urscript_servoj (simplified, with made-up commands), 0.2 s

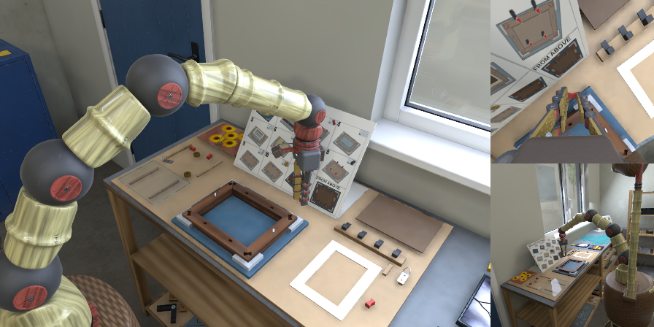R joints 15 31 20 68 0 60 24, 711 -180 863, 1 -1 -100, -62 -78 0, 19. Torso joints 80. Camera -37 -628 1597, 61 54 -58, 66 -75 -2
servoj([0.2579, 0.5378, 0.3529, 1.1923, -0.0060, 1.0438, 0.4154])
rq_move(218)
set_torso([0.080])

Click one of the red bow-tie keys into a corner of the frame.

servoj([0.2818, 0.4620, 0.3798, 1.2706, -0.0066, 1.0213, 0.4721])
rq_move(237)
